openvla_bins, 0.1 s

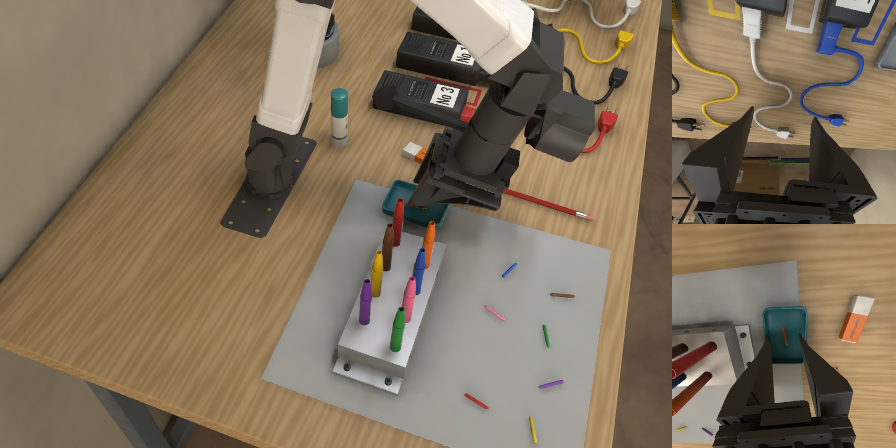R 110 -48 865, -23 56 79, 25 -76 61, 38. L 430 -479 1114, 4 58 82, 40 -76 52, 75. Camera 695, 0 -61 -79

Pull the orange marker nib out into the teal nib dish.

129 120 118 125 138 120 202 128 128 128 128 128 128 255
